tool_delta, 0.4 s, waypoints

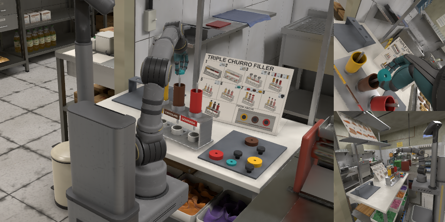R 76 597 1728, 0 100 0, 45 0 89, 32, tips 13 16 104, 20 60 106, 6 60 105. Base. Camera 890, 1 41 91, 100 -3 0

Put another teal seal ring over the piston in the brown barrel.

R500500507500500500485t500506499i499497499m500498500 B500500500
